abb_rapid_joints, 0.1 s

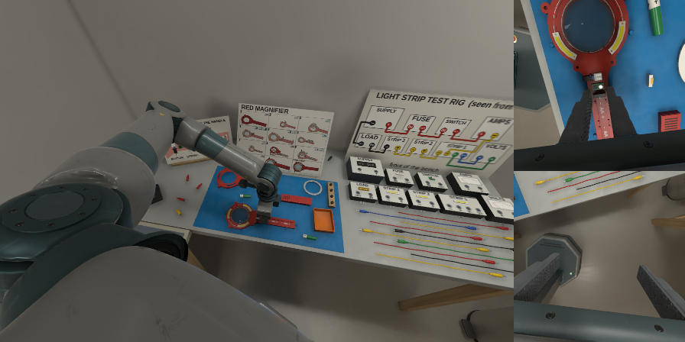R joints -15 124 15 121 -62 72 -145, 449 -427 430, 0 0 -100, 0 -100 0, 128. L joints 66 45 -106 118 -122 71 14, 445 216 24, 0 0 -100, 92 39 0, 25. Torso joints 898. Base. Head 33 50. Camera 120 41 755, 54 35 -77, 55 -84 0
T_ROB_R: MoveAbsJ [-14.8,123.8,15.1,120.8,-62.1,72.0,-144.8], vmax, fine, tool0;
T_ROB_R: g_MoveTo 128.0;
T_ROB_L: MoveAbsJ [66.3,45.1,-105.9,117.9,-121.9,70.5,13.5], vmax, fine, tool0;
T_ROB_L: g_MoveTo 25.1;
Set_torso [897.7];
Set_base [0.0,0.0,0.0];
Set_head [33.2,49.9];

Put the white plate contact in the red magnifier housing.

T_ROB_L: MoveAbsJ [66.9,45.5,-105.6,118.7,-121.3,71.1,13.5], vmax, fine, tool0;
Set_head [33.1,49.9];
